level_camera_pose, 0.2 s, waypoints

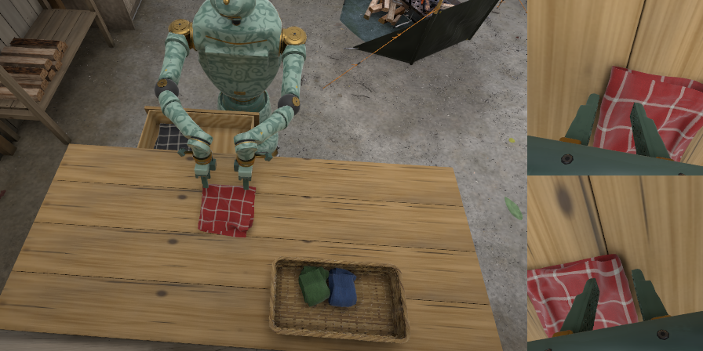R -216 1069 555, -2 97 -23, 5 24 97, 40. L -56 1068 547, -1 97 -23, -6 -23 -97, 38. Base. Camera 1900, 1 88 48, 100 -1 0
R446767389498597477505524597040 L486767387499597477494477403038 B500500500

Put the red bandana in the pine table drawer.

R445770387498598479504521598037 L484769385499598479494479402038
